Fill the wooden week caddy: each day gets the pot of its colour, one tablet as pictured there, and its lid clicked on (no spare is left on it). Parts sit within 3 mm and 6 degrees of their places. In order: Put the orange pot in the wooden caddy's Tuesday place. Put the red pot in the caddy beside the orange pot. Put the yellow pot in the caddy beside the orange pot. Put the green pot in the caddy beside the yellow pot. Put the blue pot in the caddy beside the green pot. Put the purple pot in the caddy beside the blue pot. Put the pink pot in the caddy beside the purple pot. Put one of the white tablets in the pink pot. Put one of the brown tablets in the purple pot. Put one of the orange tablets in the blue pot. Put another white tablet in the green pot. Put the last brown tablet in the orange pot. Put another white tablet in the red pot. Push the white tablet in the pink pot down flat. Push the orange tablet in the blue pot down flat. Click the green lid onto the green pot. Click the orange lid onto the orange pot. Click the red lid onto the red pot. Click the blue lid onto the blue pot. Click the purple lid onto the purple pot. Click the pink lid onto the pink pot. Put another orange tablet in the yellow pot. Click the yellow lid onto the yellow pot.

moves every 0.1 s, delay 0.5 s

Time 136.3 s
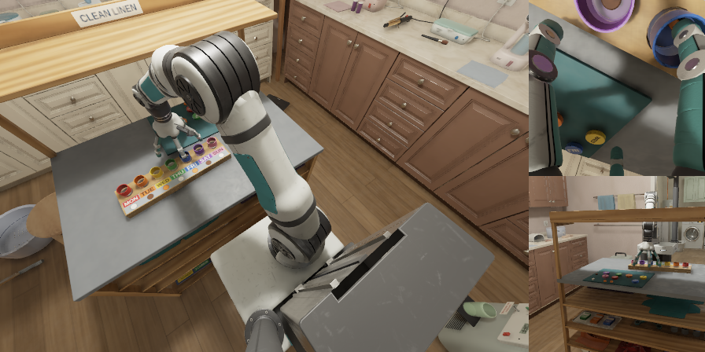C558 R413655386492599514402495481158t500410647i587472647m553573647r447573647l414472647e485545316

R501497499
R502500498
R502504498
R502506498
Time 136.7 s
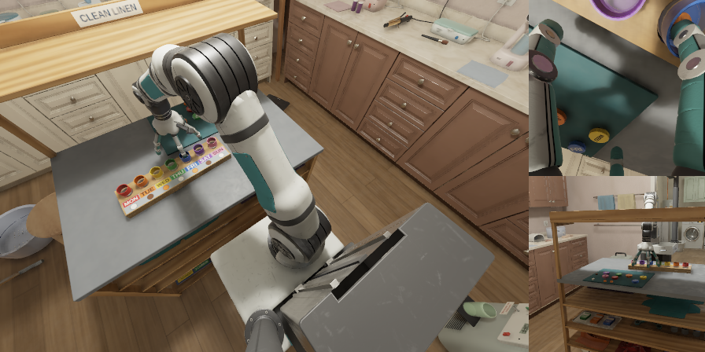C558 R412655388492599515402495481158t500410647i586472647m553573647r447573647l414472647e484546318

R502507499
R502505499
R503502498
R503500497
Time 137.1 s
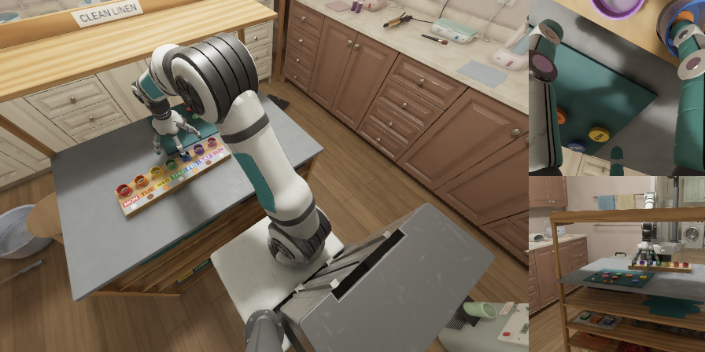C558 R413655388492599515402495481158t500410647i586472647m553573647r447573647l414472647e485546317

R503500496
R503499496
hold
hold
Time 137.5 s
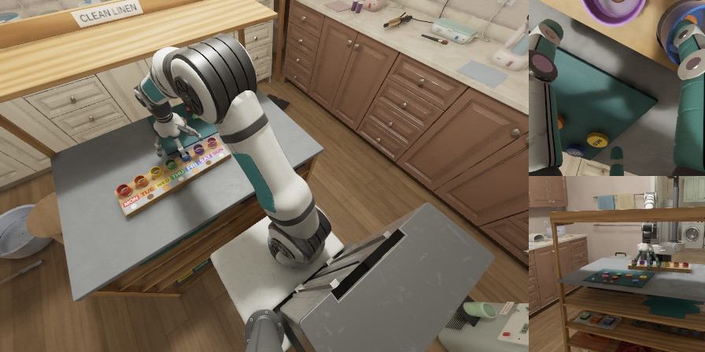C558 R413657387492599515402495481158t500410647i586472647m553573647r447573647l414472647e484546318

hold
hold
R501498500
R501495500
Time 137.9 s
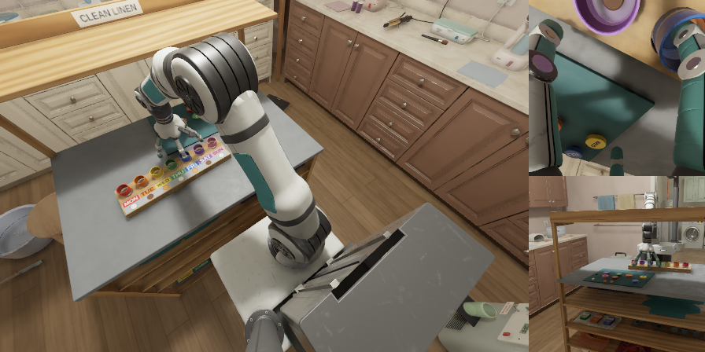C558 R414657386492599515402495481158t500410647i585472647m553573647r447573647l414472647e485546317

R501487500
R501480501
R501477501
R502477501
R504477501498503500500
R509480500496507499500
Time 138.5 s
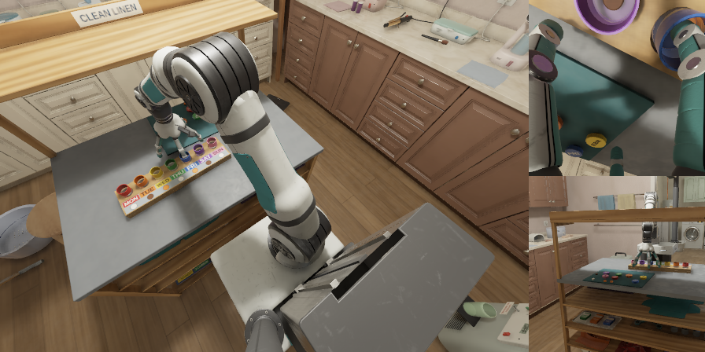C558 R414655386492599515402495481158t500410647i585472647m553573647r447573647l414472647e485545316

R513484500494511498500
R515486501493513497500
R517489501493515497500
R518491501493516496500
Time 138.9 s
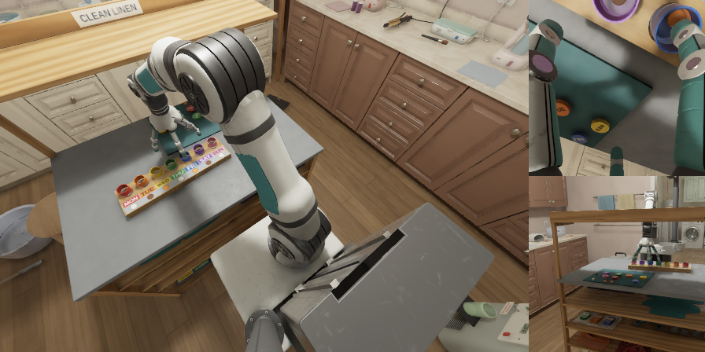C558 R414646386492599514402495483158t500410647i585472647m553573647r447573647l414472647e488543314

R518493500493515496500
R516494501493514496500
R514496501494512496500
R511498500496509497500
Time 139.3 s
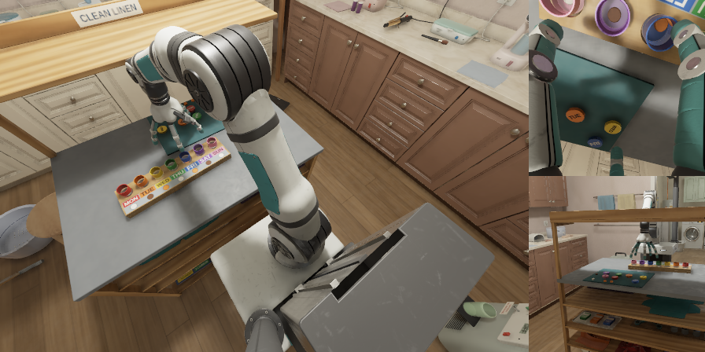C558 R420640386498600506400497502158t500410647i585472647m553573647r447573647l414472647e490543315

R507499500498505498500
hold
hold
hold
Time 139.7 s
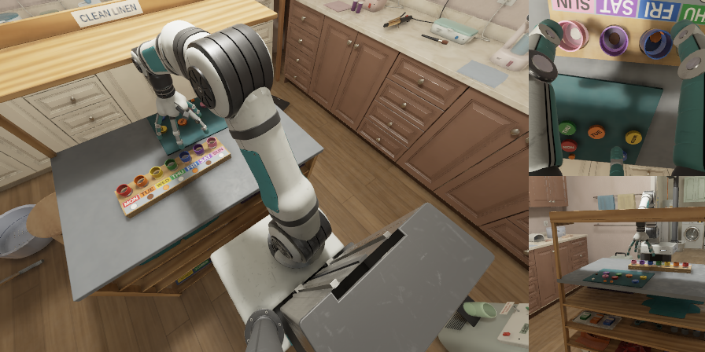C558 R426638386504600496403505522158t500410647i585472647m553573647r447573647l414472647e490544318

R496501498502503502500
R490504496503507503500
R484506494504511504500
R481508494505513505500
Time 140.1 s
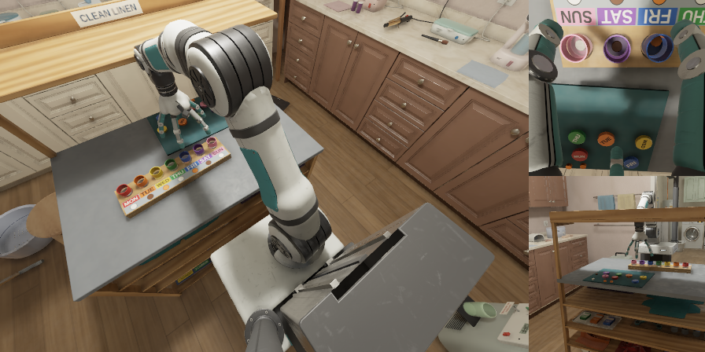C558 R428638386505600494404507527158t500410647i585472647m553573647r447573647l414472647e490544319

R479509493506514506500
R479510492506515507500
R479509493505515508500
R480509493504514507500
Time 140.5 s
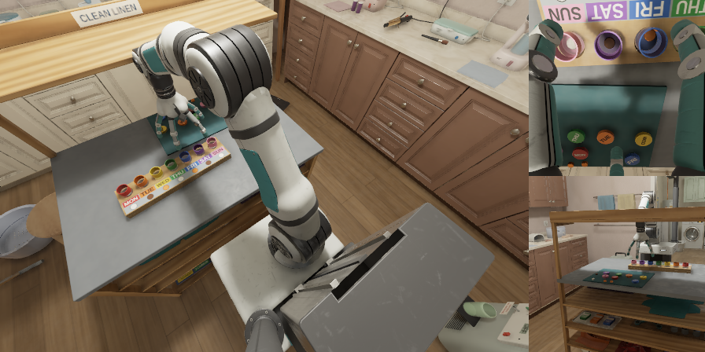C558 R423640385502600497407502536158t500410647i585472647m553573647r447573647l414472647e489544317

R483507494503512506500
R487507495503509505500
R494511497
R499517498
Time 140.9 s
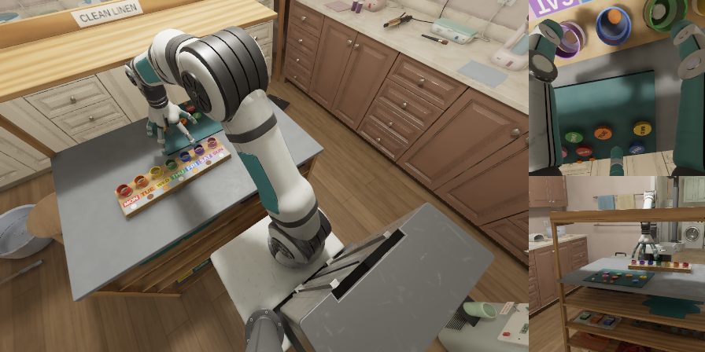C558 R414644383492600506417490555158t500410647i585472647m553573647r447573647l414472647e488543315

R502521499
R502520499
R502514499
R501507499
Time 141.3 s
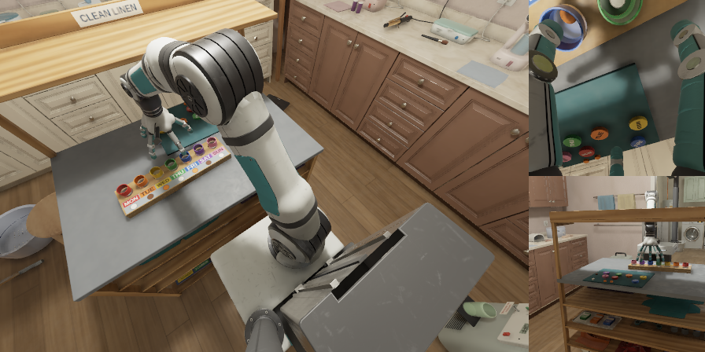C558 R407648381487599511426483565158t500410647i585472647m553573647r447573647l414472647e486544314

R501501502
R501499504
R500499505
R500499505
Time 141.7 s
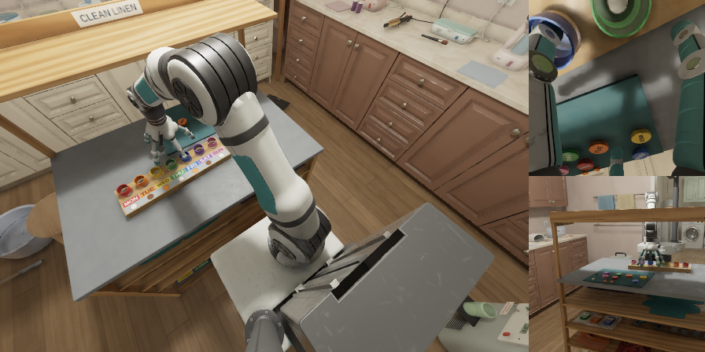C558 R408657380487599511426483565158t500410647i585472647m553573647r447573647l414472647e484546316

hold
hold
hold
R501497500t500504500i497501500m498497500r502497500l503501500
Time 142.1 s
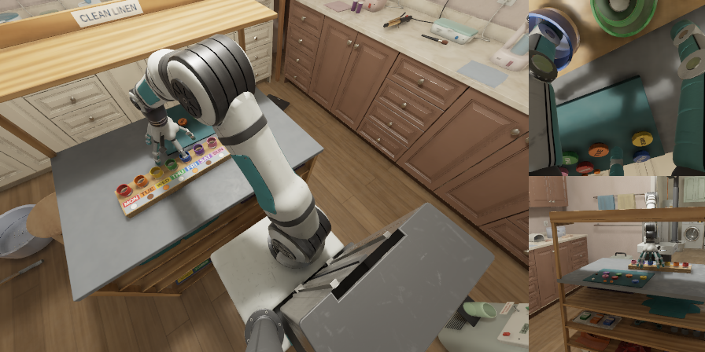C558 R407657382487599511425483564158t500410647i585472647m553573647r447573647l414472647e483546316

R501494500t500507500i493502500m496494500r504494500l507502500
R502488499t500509500i491503500m494492500r506492500l509503500
R502482498t500510500i490503500m494492500r506492500l510503500
R502477498t500509500i490503500m494492500r506492500l510503500
R501476499t500507500i490503500m494492500r506492500l510503500
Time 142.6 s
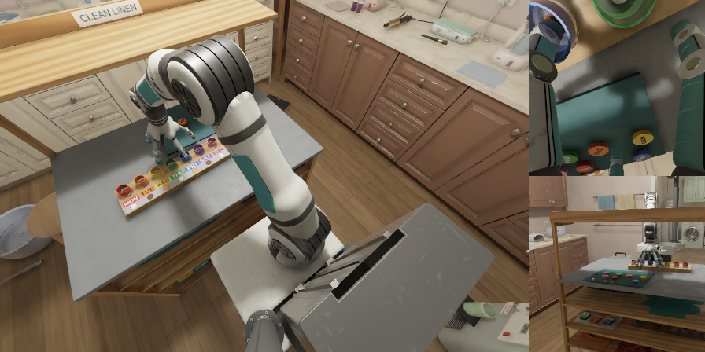C558 R407657383487599511425483564158t500410647i585472647m553573647r447573647l415472647e483547317

R503480503500498500500t500505500i490503500m494492500r506492500l510504500
R506486508501496500500t500505500i490503500m494492500r506491500l510504500
R509494514502494499500t500506500i490503500m494492500r506491500l510504500
R511499518503491498500t500507500i489504500m494492500r507491500l510503500
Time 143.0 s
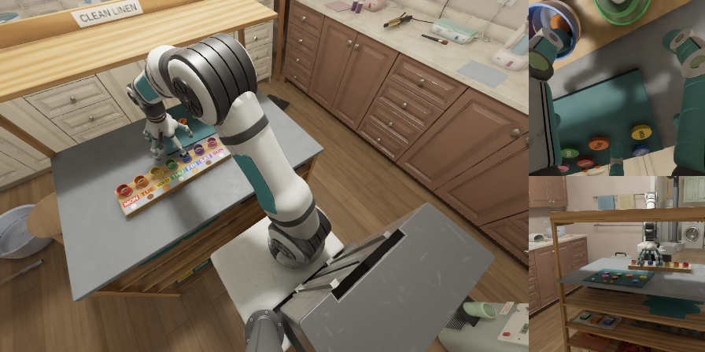C558 R407652382487599511425483564140t500422647i574476647m546563647r454563647l426476647e485544315

R512504522503489498500t500508500i489504500m493491500r507491500l510503500
R513507526503488498500t500509500i489504500m493491500r507491500l511503500
R514510529503486497500t500509500i489503500m493491500r507491500l511504500
R514513530503485497500t500508500i489503500m493491500r507491500l511504500
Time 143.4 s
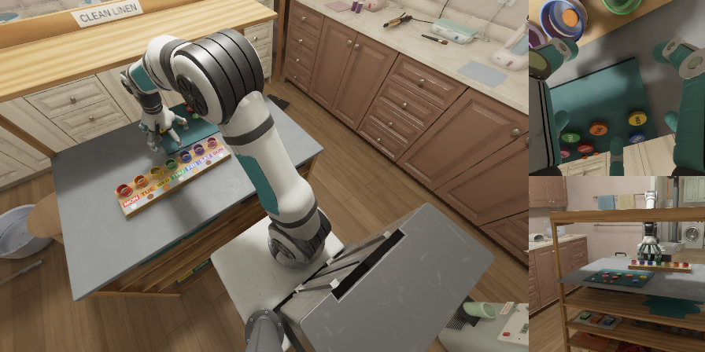C558 R408645384487598511424482562121t500429647i563479647m540554647r460554647l437480647e487543314

R514514533502484497500t500508500i489504500m493491500r507491500l511504500
R514515534502484496500t500509499i489504499m493490499r507490499l511503499
R513515535502483496500t500511499i494502499m496495499r503495499l506502499
R512514534502483496500t500511500i496501500m497495500r503496500l505501500
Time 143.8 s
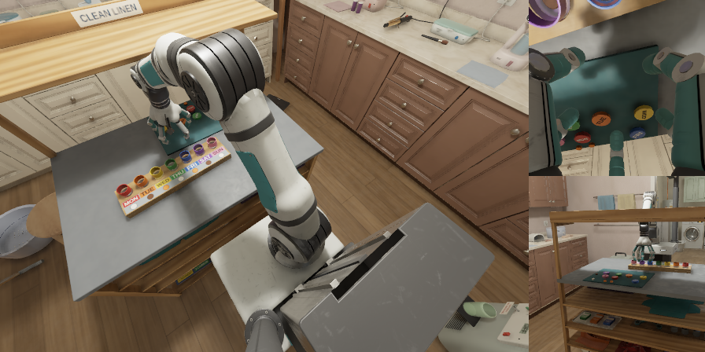C558 R413647394488598514413483547094t500440647i549484647m531543647r469542647l450484647e487546320

R511513534501483496500t500511500m498497500
R509511533500483496500t500501499i496501499m498496499r503496499l504501499
R507509531499483496500t500503499i493502498m495493498r505494498l507503498
R504508528498484496500t500503500i500501500m499500500r499500500l500501500
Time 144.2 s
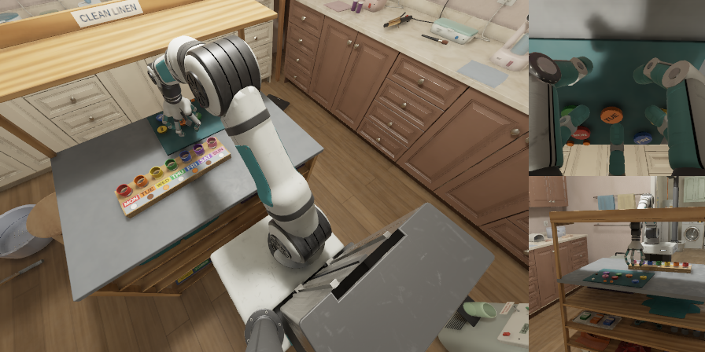C558 R419654408490599514404487524069t500451647i536488647m523532647r477531647l463488647e485553329

R502506525497486496500t500503501i502499501m501502501r499502501l498499501
R500504521497487496500i503499501m502503501l497499501
R498501516497488497500t500502500
R497498512497489498500
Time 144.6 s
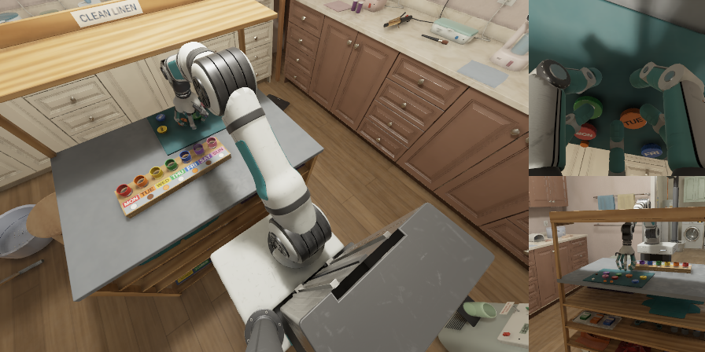C558 R423659423493599512400493499057t500460646i533489646m521528646r480528646l467489646e483563339

R497495508497492499500
R498494504498494499500
R500495501
hold
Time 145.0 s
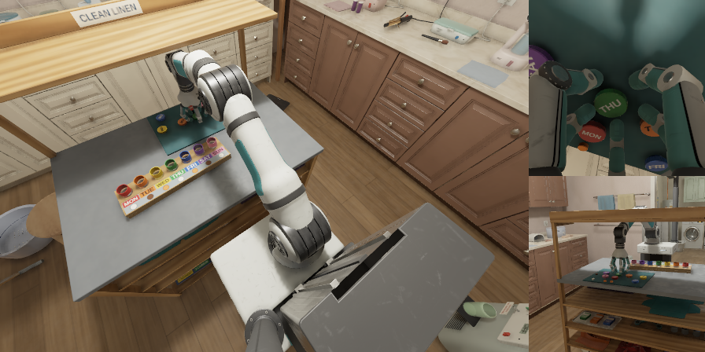C558 R423662433497600506402498478055t500463647i533489646m520528647r480528647l467489647e480576347

hold
hold
R500505497t500501500i499500500m499499500r501498500l502500500
R500511494t500505500i496501500m497496500r503495500l505501500
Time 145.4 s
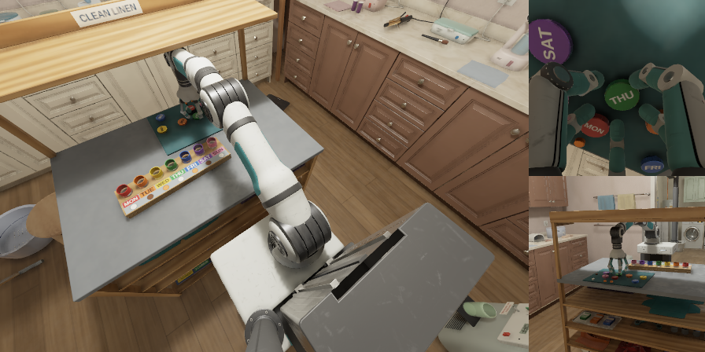C558 R422660436499600502406499467054t500465646i533489646m520529647r480528647l467489647e478583350

R500512495500499500500
R501508497t500505500i496502500m497496500r503495500l505502500
R501504499t500505500i495502500m497496500r503495500l505502500
Rt500504500m497496500r503496500l505502500
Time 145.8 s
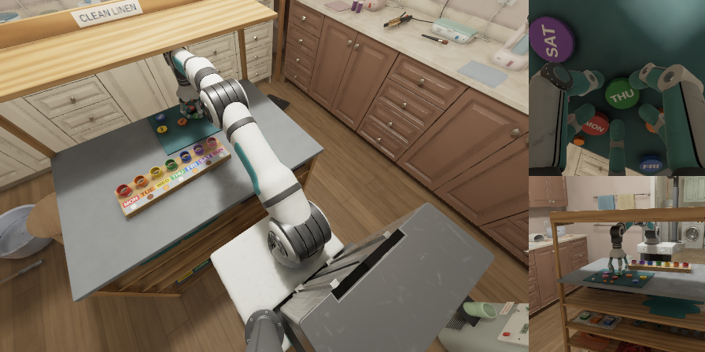C558 R422661435499600502406499467054t500465646i533489646m520528647r480528647l467489647e478583350

Rt500505500i495501500m497496500r504495500l505502500
Rt500499500i498501500m500499500r501499500l501500500
R501496500t500505498i493502497m496494497r505493496l507502497
R501493498t500510495i487504493m492488493r509487492l514505493
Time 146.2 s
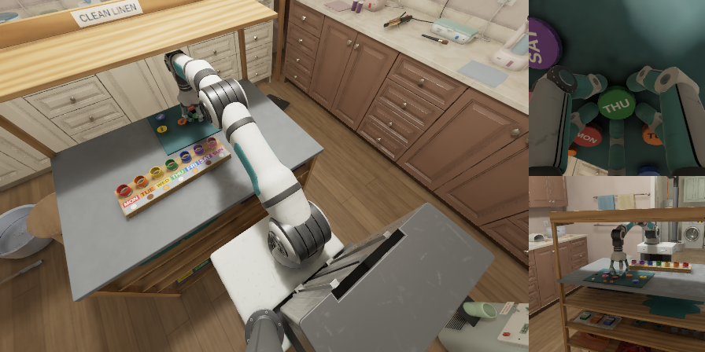C558 R421665434499600502406500466041t500471646i529491647m517524647r483523647l473491647e478582350

R501491488501499501500t500514493i482506490m488484490r512484489l519506489
R501491476501497501500t500511495i485505493m491488493r509487492l515505492
R501492464501495501500t500509496i488504494m492490494r508489494l512504494
R499494457501493501500i488504495m492490495
R496491451501492501500i487505494m492489494l513504494
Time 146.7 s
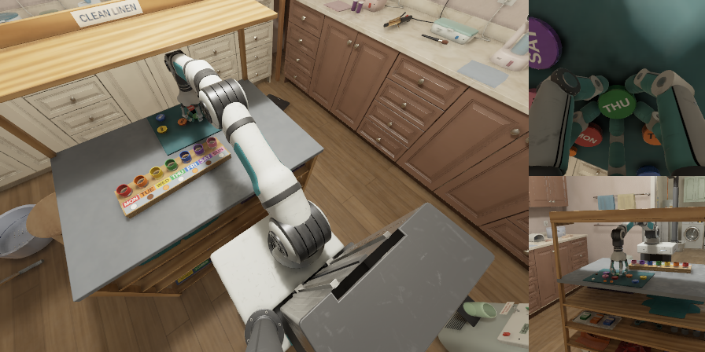C558 R421664434499600502406500466037t500472647i526491647m516522647r485521647l475492647e478582349

R495488448500492500500
R493486447500492500500t500510496i485506493m491488493r509487493l514504493
R492485446500491500500t500512495i484506492m489486492r510485491l516505492
R492484446499490499500i483506491m489485491l517505491
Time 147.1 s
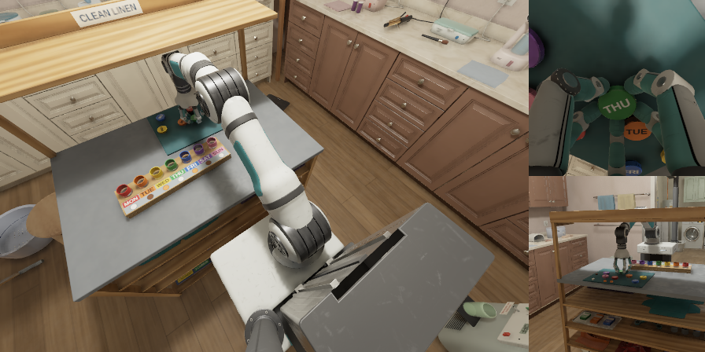C558 R421662423497600503408499461036t500473646i526491646m516521646r485520646l476492646e480566340

R493484446499490499500t500511495i485506492m490487492r510486492l515505492
R493485447499491499500t500510496i486505494m492488494r509488493l513504494
R494487447499492499500t500511495i485505493m491487493r510486492l515505493
R495491451498492500500t500510496i487505494m492488494r509488493l514504494
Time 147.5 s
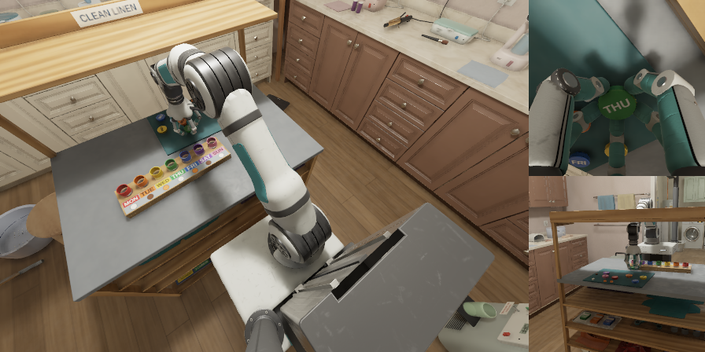C558 R418657401497600504413499450036t500473646i526492646m515521646r485520646l476492646e483552326

R496495455498493500500t500511495i485506493m490487493r510486492l515505493
R497498463499495500500t500512494i483506491m489486491r511485491l517505491
R499499471499496500500t500509496i488505494m492490494r507489494l512504494
R501499484l512504495
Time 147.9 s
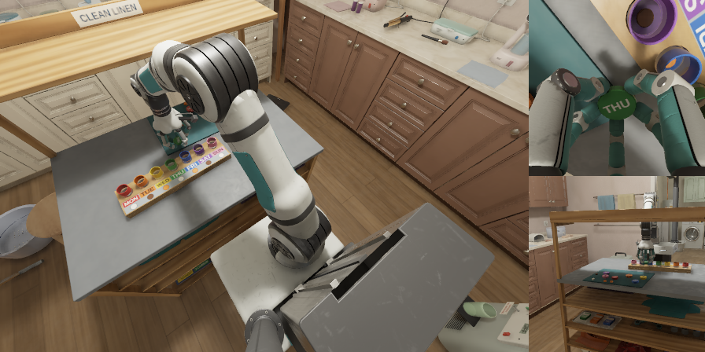C558 R414651378497600503421500439036t500473646i526492646m515521646r485520646l476492646e486544314

Ri488504495m493490495
R501499500r508489494
hold
hold
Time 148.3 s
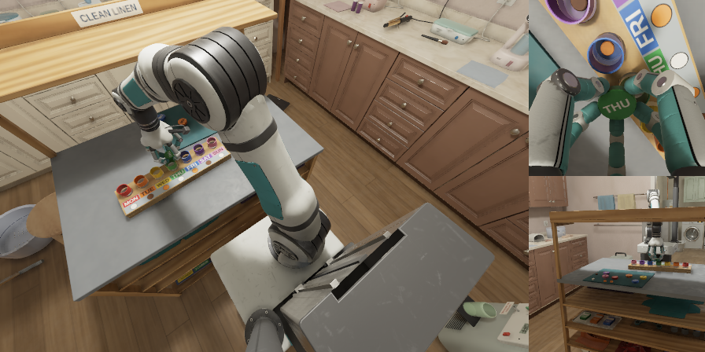C558 R412649361497600502427500432036t500473646i526492646m515521646r485520646l476492646e488540307

R501502500
R501506501
R501508501
R501507500
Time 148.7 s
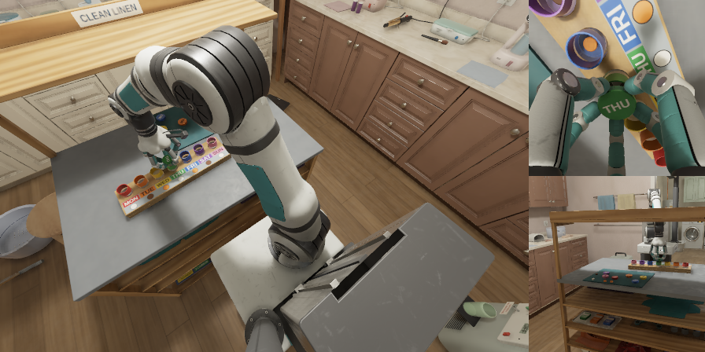C558 R412649358497600501428499431036t500473646i526492646m515522646r485520647l476492646e488540306

R501506500
R501506500501500500500
R501507500
R501509500t500510496i486505494m492488493r509488493l514504493
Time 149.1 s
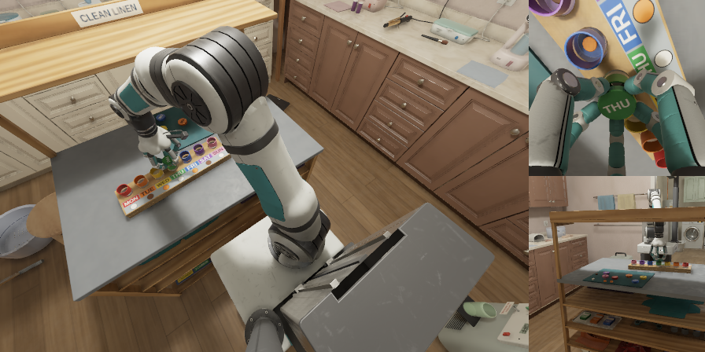C558 R412651358498600501428499431036t500473646i526492646m515521646r485520647l476492646e487540307

Rt500511495i485506493m491486492r510486492l516505492
Rt500512495i483506492m489485492r511485491l517506491
R502508499
hold
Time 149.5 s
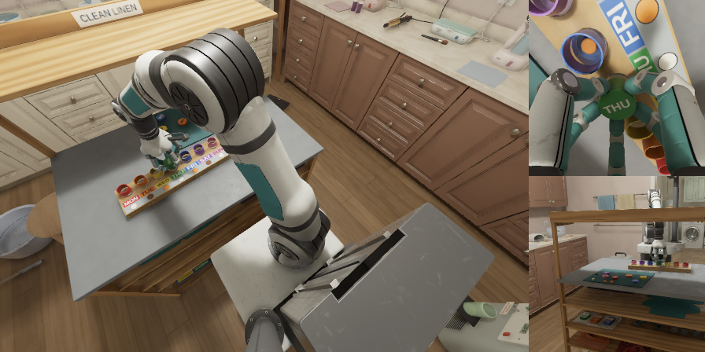C558 R411653359497600502428499431036t500473646i526492646m515521646r485520646l476492646e486541307

hold
R502510500
R502512500
hold
R502511499499500499500
hold
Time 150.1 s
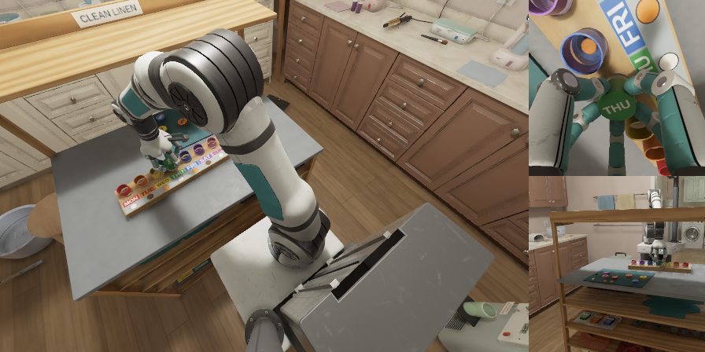C558 R411654359497600502428500431035t500474646i525492646m515521646r485520646l476492646e486541308

hold
R502505500t500509496i487504494m492489494r508489494l513504494
R502500500t500503499i495502498m497496498r503496498l505501498
R501498500t500499500i501500500m500500501r501500500l501500500
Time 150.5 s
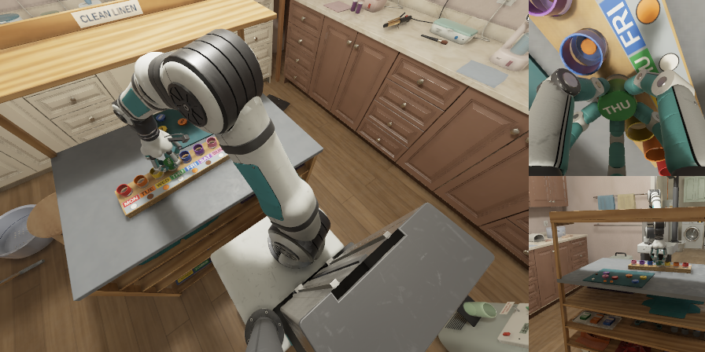C558 R411654359497600502428500431035t500474646i526492646m515521646r486520646l476492646e486541308

Rm500501500r500501500l499500500
Rt500499500
R502498499i500500499m500500499r499500499l499500499
R502495499t500497500i502499500m501502500r498502500l498499500
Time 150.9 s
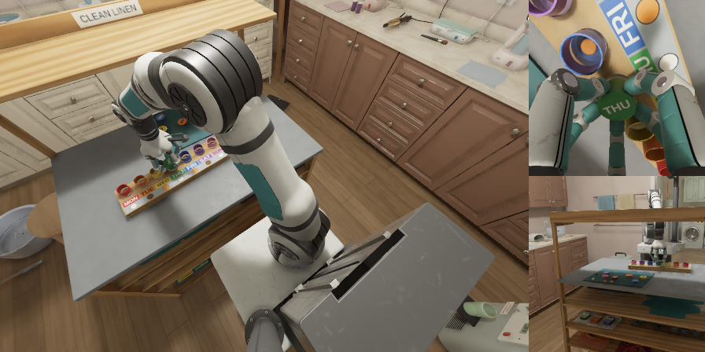C558 R411654359498600502428500431036t500474646i526491646m515521646r485520646l476492646e486541308

R501493500t500493500i507498500m504506500r495507500l493497500
R501490500m504506500l493498500
R501488501500501500500i504499500m503504500
R501487506501505500500
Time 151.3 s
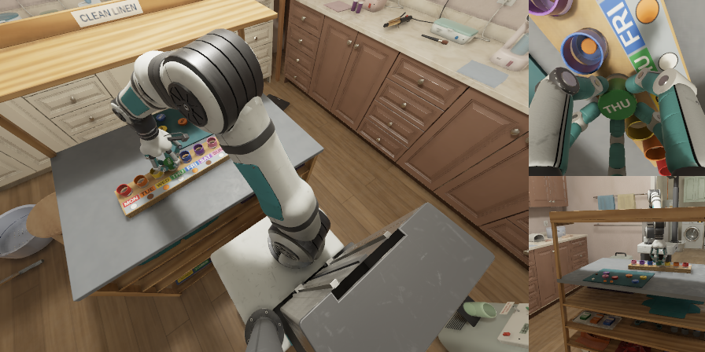C558 R412653358498600501428500431040t500472646i527491646m516523646r484522647l474492646e487541307

R501489513502511501500
R500494521503515501500
R499499529504518501500
R498504536504519501500
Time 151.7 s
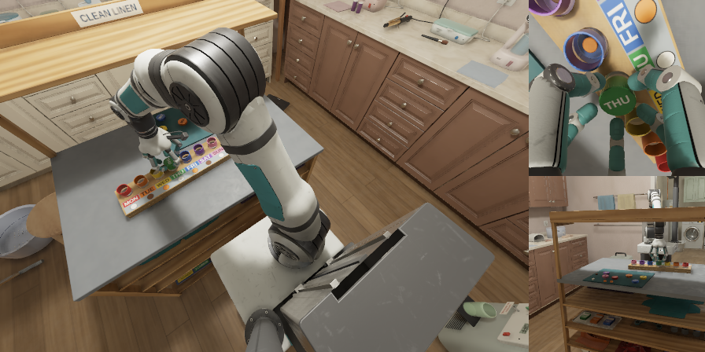C558 R412650358498600501427500431053t500465646i533489646m520528646r480528646l468490646e488540306

R499507541504518502500
R499511545503518502500
R498512548503518502500
R497514550503519502500
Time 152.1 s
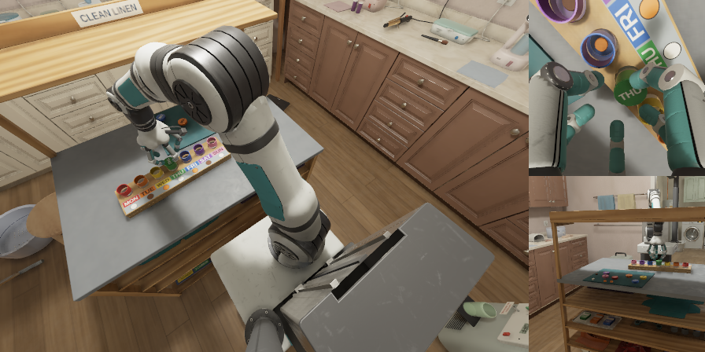C558 R411647365498600505417501445055t500465646i534489646m520529646r479529646l467489646e487541309

R497514550503519503500
R498514550502518503500
R497513548502518503500
R496511545501518503500
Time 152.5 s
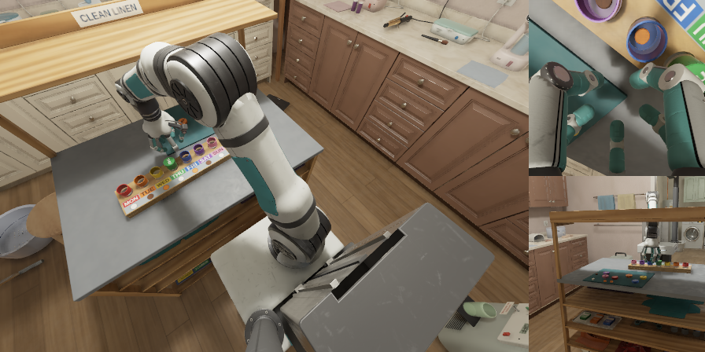C558 R410651383498599510405501469055t500465646i534489646m520529646r479529646l467489646e482548318

R496508541499519502500
R496505535496518502500
R496503528494517502500
R498499517493515501500
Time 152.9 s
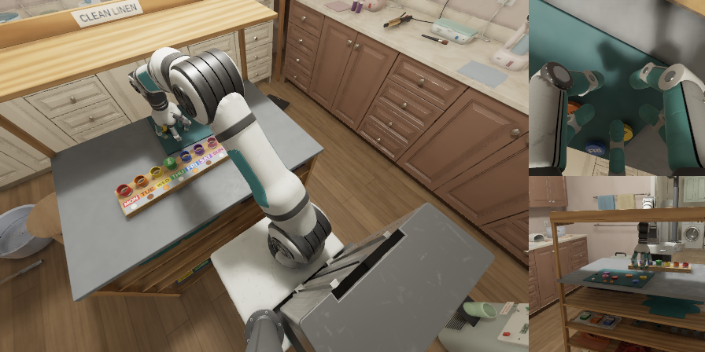C558 R409657405498599513400499496055t500465646i534489646m520529646r479529646l467489646e476560330

R501497508493513501500
R501496502496508501500
hold
hold
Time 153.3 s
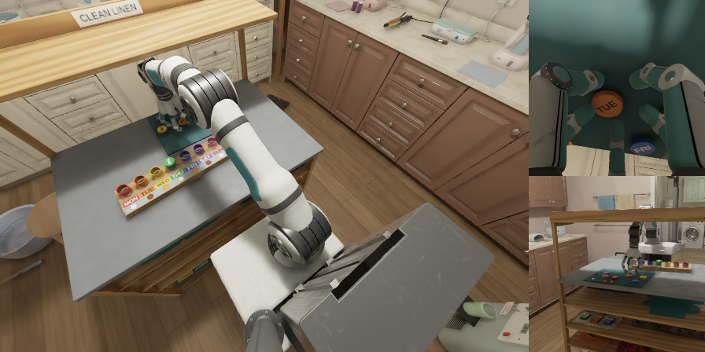C558 R406661421499600510403497524055t500465646i534489646m520529646r479529646l467489646e472576341

R502500500
hold
hold
hold
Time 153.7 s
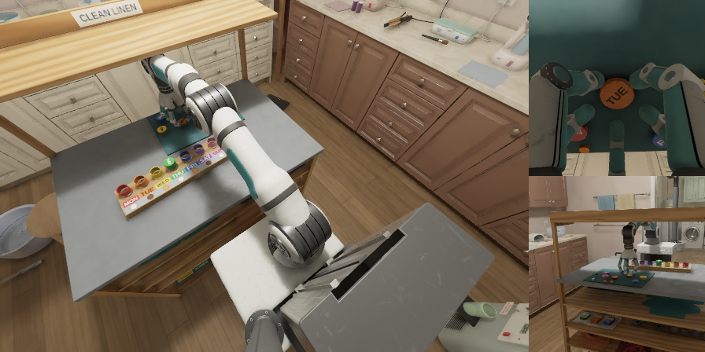C558 R406660425499600502408498539055t500465646i534489646m520529646r479529646l467489646e471583345

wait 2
R502505499499500500500t500503500i498501500m499498500r502497500l502500500
R502511499t500504500i496501500m498496500r503496500l503501500
R501512499t500504500
R501507500t500504500i496501500m498497500r503496500l503501500
R501503499t500504500i496501500m498497500r503496500l503501500
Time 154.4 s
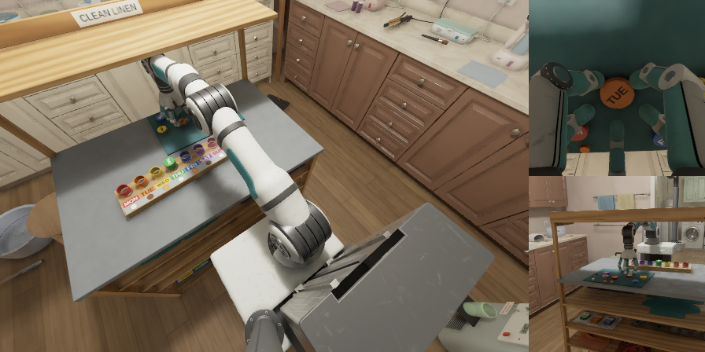C558 R406660425499600502408498539055t500465646i534489646m520529646r479529646l467489646e471583345

Rt500504500m497497500r503496500l503501500
Rt500504500i496501500m497497500r503496500l503501500
Rt500504500m497497500r503496500l503501500
R502496500t500499500i496502500m501500500r500500499l503501500
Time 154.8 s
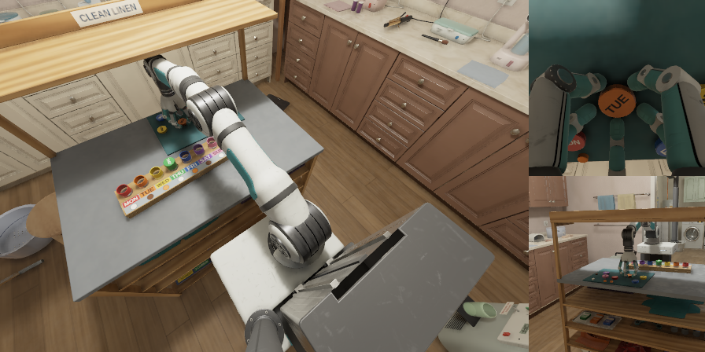C558 R406665424499600501408499539046t500469646i530490646m518525646r482525646l469490646e471585346

R502493498i501500500m501500500r500500499l504501501
R500491489500504500500l501500501
R498491478500508500500t500507498i493502497m495493497r505492497l505502497
R496493466501511501500t500512496i485505494m491488494r509487494l512504494
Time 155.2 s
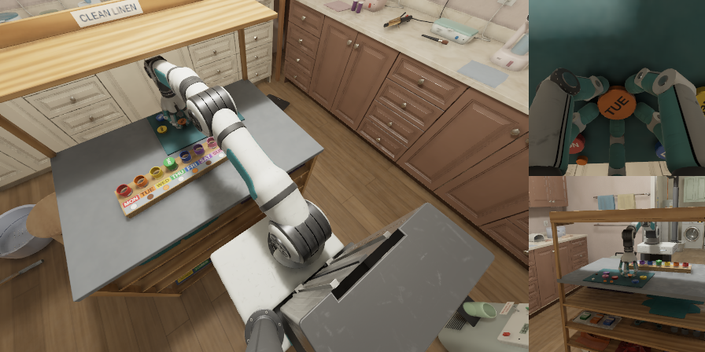C558 R406665424499600501408498539039t500473647i527491646m516523647r484522647l473491646e471585346

R495494458501514501500t500515494i481506491m488484491r512483491l517505491
R494493452500516500500i482506491
R493491449500517500500t500513494
R493489447500518500500l515505492
